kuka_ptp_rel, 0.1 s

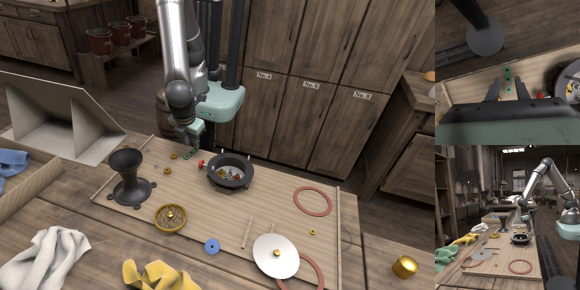R joints -4 28 19 122 -2 44 34, 380 161 55, -25 4 -97, 17 98 0, 32. Torso joints 538. Camera 1011 461 610, -74 -24 -62, -36 93 6

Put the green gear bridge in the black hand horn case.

PTP_REL {A1 -0.06, A2 0.30, A3 -0.08, A4 -0.02, A5 -0.09, A6 -0.25, A7 0.03}
